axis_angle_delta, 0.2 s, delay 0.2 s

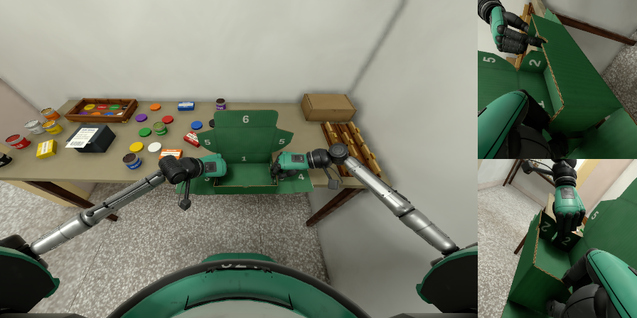R 416 -136 820, 2 36 -93, 17 92 36, 0, tips 15 40 123, 17 51 125, 6 45 63, -10 43 56, -22 42 51. L 446 81 820, 56 5 -83, -11 99 -1, 0, tips 14 -39 123, 17 -50 125, 6 -45 63, -10 -43 56, -22 -41 50. Base. Head 0 49. Camera 106 0 1344, 60 0 -80, 0 -100 0

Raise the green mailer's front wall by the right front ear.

right position: -0.1 0.1 -0.8; rotation: 0.90 0.27 0.34 0.6; gripper: 0.1; thumb: 0.6 2.7 -1.3; index: 0.5 -2.7 -1.5; middle: 0.0 0.0 0.0; ring: 0.0 0.1 0.0; little: 0.1 0.0 0.0
left position: 0.1 0.1 -0.9; rotation: 0.50 0.87 0.01 1.0; thumb: 0.9 -4.1 -2.5; index: 1.0 4.0 -2.9; middle: 0.0 0.0 0.0; ring: 0.0 0.0 0.0; little: 0.0 0.0 0.0
base: 0.0 0.0 0.0
head: -0.2 0.0
